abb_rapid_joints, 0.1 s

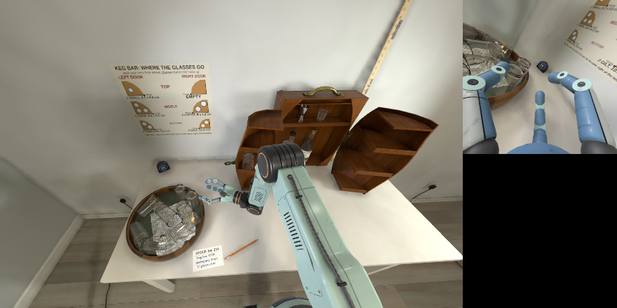R joints -10 63 106 -55 -85 90, 517 304 130, 43 90 -2, 90 -42 7, 58, tips 0 -62 147, 21 12 147, -22 13 147. Torso joints 306. Base. Head -3 43. Camera 53 206 784, 73 -4 -68, -5 -100 0
MoveAbsJ [-9.8,63.0,106.3,-55.3,-85.2,89.6], vmax, fine, tool0;
g_MoveTo 57.8;
Set_thumb [0.0,-61.6,146.7];
Set_index [20.9,12.1,147.1];
Set_middle [-21.5,12.7,147.1];
Set_torso [305.8];
Set_base [0.0,0.0,0.0];
Set_head [-2.8,42.9];

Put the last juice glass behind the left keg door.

MoveAbsJ [-11.4,64.0,106.7,-54.2,-86.7,89.5], vmax, fine, tool0;
g_MoveTo 57.3;
Set_thumb [0.0,-61.5,146.7];
Set_index [21.1,12.8,146.8];
Set_middle [-20.8,12.7,147.0];
Set_base [0.0,0.1,0.0];
